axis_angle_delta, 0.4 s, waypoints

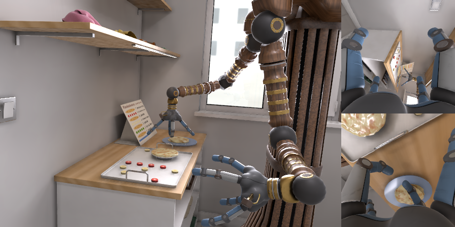R 556 -319 83, -2 4 -100, 32 -95 -4, 41, tips 0 -30 163, 146 0 157, 0 31 163, -146 0 157. L 239 560 143, 92 -31 -25, 39 62 68, 195, tips 0 110 179, 110 0 179, 0 -110 179, -110 0 179. Base. Camera 213 1417 512, 20 -97 -16, -98 -21 5

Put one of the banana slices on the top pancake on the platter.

right position: 1.2 14.9 0.0; rotation: -0.04 -0.01 1.00 10.2; gripper: 4.1; index: 0.0 0.0 0.0; middle: 0.0 -0.1 0.0; ring: 0.0 0.0 0.0
left position: 0.0 0.0 0.0; rotation: -0.48 -0.87 -0.09 0.1; middle: 0.0 0.0 0.0
base: 0.0 0.0 0.0
